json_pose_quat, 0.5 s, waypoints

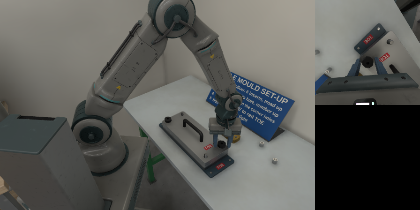R 233 -413 75, 0 0 -100, -8 100 0, 42. Base. Camera -366 -315 711, 78 20 -59, 18 -98 -9
{"arm": {"position": [0.233, -0.413, 0.075], "rotation": [0.000, -0.038, 0.999, 0.001], "gripper": 0.042}, "base": [0.000, 0.000, 0.000]}

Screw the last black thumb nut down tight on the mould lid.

{"arm": {"position": [0.233, -0.412, 0.075], "rotation": [-0.001, -0.533, 0.846, 0.001]}}
